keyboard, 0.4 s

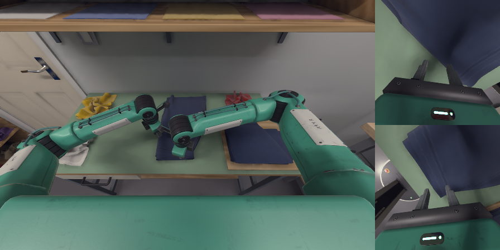R -19 538 259, 1 100 9, 30 -9 95, 42. L -160 539 381, 0 99 16, 55 14 -82, 50. Base. Head 0 52. Camera 1424, 0 79 61, 100 0 0

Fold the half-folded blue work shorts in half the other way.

R> d18 f4 w1 i1 q9 L> d5 f5 s58 k1 e15 j3 z4
